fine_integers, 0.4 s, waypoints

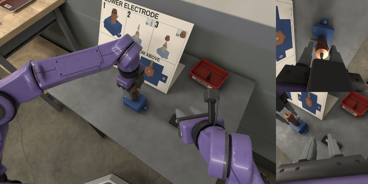R 513 -198 182, 56 41 -72, 59 -81 0, 31. L 556 11 105, 0 0 -100, -99 12 0, 46. Base. Camera 293 -186 636, 43 29 -86, 46 -89 -7
51320,-19755,18224,-25789,-8436,-10408,3119,55569,1064,10483,-20815,23500,-28,4630,0,0,0

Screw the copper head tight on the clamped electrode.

51312,-19768,18229,-25786,-8434,-10410,3119,55568,1065,10551,-20712,23591,-24,0,1,1,-3
